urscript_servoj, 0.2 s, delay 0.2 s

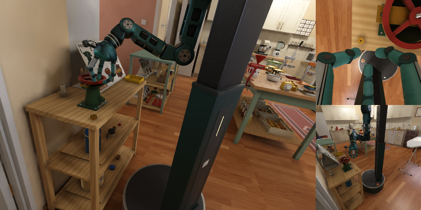R joints -50 -4 116 32 -73 130, 267 316 183, 11 18 -98, 16 -97 -16, 32, tips 0 -25 152, 20 12 152, -21 12 152. Torso joints 829. Base. Camera -400 632 438, 62 -66 -43, -67 -73 15
servoj([-0.8727, -0.0646, 2.0208, 0.5566, -1.2759, 2.2654])
rq_move(200)
set_thumb([0.000, -0.025, 0.152])
set_index([0.020, 0.012, 0.152])
set_middle([-0.021, 0.012, 0.152])
set_torso([0.829])
set_base([0.000, 0.000, 0.0000])

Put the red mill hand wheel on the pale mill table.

servoj([-0.6555, -0.0080, 2.0354, 0.6410, -1.3360, 2.1313])
rq_move(110)
set_thumb([0.000, -0.052, 0.152])
set_index([0.046, 0.026, 0.152])
set_middle([-0.045, 0.026, 0.153])
set_base([0.000, 0.000, 0.0003])
